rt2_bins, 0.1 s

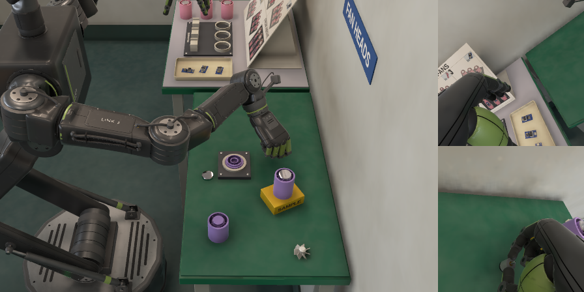R 622 -100 26, -1 0 -100, 67 -74 0, 4, tips 18 31 106, 20 57 109, 6 43 72, -10 40 63, -21 39 57. L 383 269 272, 0 0 -100, -100 0 0, 96, tips 15 12 123, 21 -106 124, 4 -106 125, -13 -107 122, -28 -104 102. Camera 446 -1043 952, 2 73 -69, 100 -3 0

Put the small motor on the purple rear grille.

0 122 127 134 128 128 140 255 128 128 128 128 128 128 128 128 127 128 128 127 128 128 128 128 128 128 128 128 128 0 128 128 128 128 128 128 128 128 128 128 128 128 128 128 128
